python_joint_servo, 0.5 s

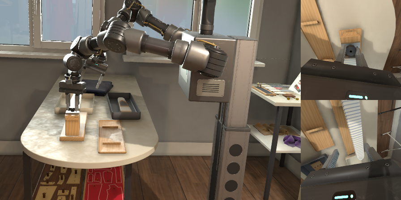R joints 121 22 -127 107 -53 1 -102, 587 -184 219, 34 5 -94, 94 7 34, 79. L joints 104 -9 -129 54 -63 34 53, 635 36 149, 0 0 -100, 97 -25 0, 29. Torso joints 736. Base. Camera 384 1603 614, -6 -97 -25, -100 5 6
right.servo_j([2.112, 0.390, -2.225, 1.871, -0.922, 0.019, -1.786])
right.gripper.move(0.079)
left.servo_j([1.813, -0.161, -2.248, 0.939, -1.091, 0.601, 0.919])
left.gripper.move(0.029)
torso.move(0.736)
base.move(0.000, 0.000, 0.000)

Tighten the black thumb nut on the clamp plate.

right.servo_j([2.113, 0.392, -2.225, 1.872, -0.922, 0.020, -1.787])
left.servo_j([1.818, -0.168, -2.267, 0.938, -1.076, 0.623, -0.269])
left.gripper.move(0.019)
